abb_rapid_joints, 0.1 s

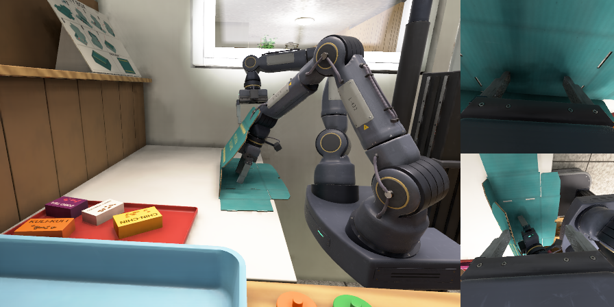R joints 32 -1 17 94 -3 90 -105, 343 -315 195, -5 31 -95, -100 -3 5, 104. L joints -62 53 -10 89 -28 47 74, 400 -170 17, 35 0 -94, -1 100 0, 100. Torso joints 399. Base. Camera 462 725 323, -3 -97 -25, -100 2 3
T_ROB_R: MoveAbsJ [32.1,-1.2,17.3,93.8,-2.5,89.8,-105.4], vmax, fine, tool0;
T_ROB_R: g_MoveTo 103.9;
T_ROB_L: MoveAbsJ [-62.1,52.8,-9.7,88.8,-28.4,47.0,73.7], vmax, fine, tool0;
T_ROB_L: g_MoveTo 99.9;
Set_torso [398.7];
Set_base [0.0,0.0,0.0];

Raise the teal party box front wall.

T_ROB_R: MoveAbsJ [31.1,1.4,18.0,90.6,-3.2,90.7,-103.4], vmax, fine, tool0;
T_ROB_R: g_MoveTo 103.6;
T_ROB_L: MoveAbsJ [-61.7,54.0,-9.8,89.0,-28.4,45.7,74.1], vmax, fine, tool0;
T_ROB_L: g_MoveTo 100.0;
Set_torso [397.7];
Set_base [0.0,-0.1,0.0];
